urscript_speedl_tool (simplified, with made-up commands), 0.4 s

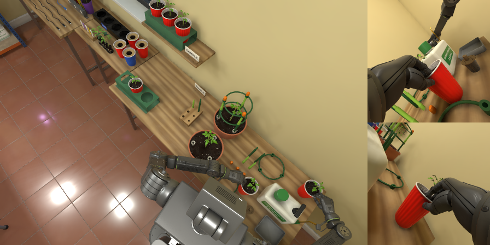R 747 1219 153, -1 84 55, -2 -55 84, 0, tips 13 32 103, 20 43 104, 3 44 105, -8 34 52, -18 33 47. L 351 1220 224, 53 84 -15, -81 55 23, 0, tips 13 -34 104, 20 -45 105, 4 -45 105, -8 -34 53, -17 -33 48. Base. Camera 2091, 2 90 44, 100 -3 0

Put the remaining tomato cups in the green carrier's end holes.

right: speedl(in_tool([0.009, 0.115, -0.156, 0.00, 0.00, 0.00]), a=5)
right: rq_move(254)
right: set_thumb([0.000, 0.000, 0.000])
right: set_index([0.000, 0.000, 0.000])
right: set_middle([0.000, 0.000, 0.000])
right: set_ring([0.000, 0.000, -0.004])
right: set_little([-0.001, 0.000, -0.004])
left: speedl(in_tool([-0.026, -0.087, -0.158, -0.01, -0.02, -0.04]), a=5)
left: rq_move(255)
left: set_thumb([0.000, 0.000, 0.000])
left: set_index([-0.002, 0.001, -0.003])
left: set_middle([0.000, 0.000, 0.000])
left: set_ring([0.000, 0.000, -0.003])
left: set_little([-0.001, 0.000, -0.004])
set_base([0.000, 0.000, 0.000])
